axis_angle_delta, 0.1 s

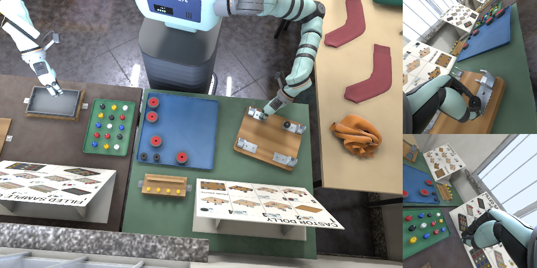R 470 -299 219, 14 10 -98, 81 57 17, 0, tips 12 34 104, 18 42 105, 4 41 105. L 295 420 40, 0 0 -100, -85 53 0, 11, tips 13 -23 104, 13 -57 105, 6 -36 57. Base. Camera 794 206 1065, -33 -2 -94, -22 97 6

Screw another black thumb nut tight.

right position: 0.0 0.0 0.0; thumb: 0.0 0.4 -0.1; index: 0.0 -0.3 -0.1; middle: 0.0 -0.1 0.0
left position: 0.1 0.0 0.0; rotation: 0.00 0.01 -1.00 4.7; gripper: 0.0; thumb: 0.0 -0.4 -0.1; index: 0.1 0.6 -0.1; middle: 0.0 0.0 -0.2
base: 0.0 0.0 0.0
